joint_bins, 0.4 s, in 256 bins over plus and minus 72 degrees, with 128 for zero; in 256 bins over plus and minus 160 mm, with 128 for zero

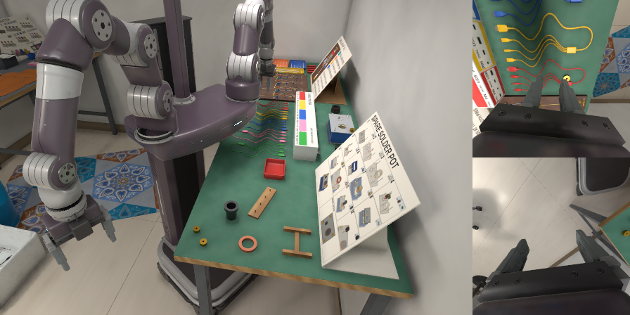R joints 60 13 38 96 0 33 -60, 238 -499 940, 0 0 -100, 0 100 0, 94. L joints 117 24 33 90 0 32 -4, -119 537 912, 0 0 -100, -92 -39 0, 35. Torso joints 722. Base. Camera 756 -555 1482, -57 58 -58, 71 70 0

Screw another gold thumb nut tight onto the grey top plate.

128 128 128 128 128 128 128 255 138 136 125 119 128 132 147 94 128 128 128 128
